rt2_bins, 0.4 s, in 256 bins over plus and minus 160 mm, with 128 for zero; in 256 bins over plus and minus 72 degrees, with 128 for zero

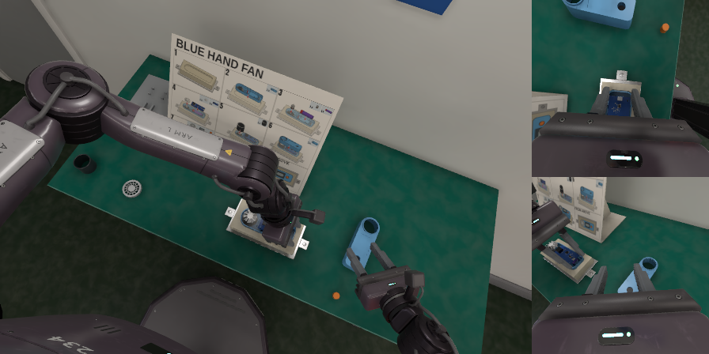R 414 -292 118, 67 47 -57, 58 -82 0, 48. L 406 -135 60, 0 -39 -92, -100 0 0, 39. Base. Camera 227 -87 776, 38 9 -92, 38 -92 6

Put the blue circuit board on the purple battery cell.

0 128 128 128 128 128 128 145 128 127 126 128 128 128 130 128 128 128
